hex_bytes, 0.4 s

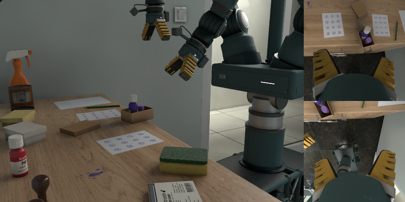R 14 14 1066, 0 100 0, -56 0 83, 87. L 69 119 845, -61 78 -17, -27 0 96, 87. Camera 268, 0 23 97, 100 2 0

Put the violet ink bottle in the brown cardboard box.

8007FF80080080080000A7F97F47EF800800800019
